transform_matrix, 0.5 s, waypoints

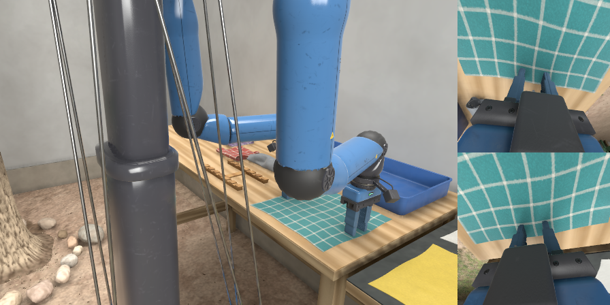R 403 -127 14, 0 0 -100, 100 -1 0, 35. L 403 116 14, 0 0 -100, -100 1 0, 35. Base. Camera -299 -580 478, 52 79 -32, 84 -55 1
right matrix: 0.008 1.000 -0.004 0.403 1.000 -0.008 0.004 -0.127 0.004 -0.004 -1.000 0.014; gripper: 0.035
left matrix: -0.014 -1.000 0.004 0.403 -1.000 0.014 0.001 0.116 -0.001 -0.004 -1.000 0.014; gripper: 0.035
base: 0.000 0.000 0.000

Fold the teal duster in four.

right matrix: 0.008 1.000 -0.007 0.403 1.000 -0.008 0.011 -0.127 0.011 -0.007 -1.000 0.011; gripper: 0.026
left matrix: -0.014 -1.000 0.004 0.403 -1.000 0.014 0.000 0.117 0.000 -0.004 -1.000 0.012; gripper: 0.025
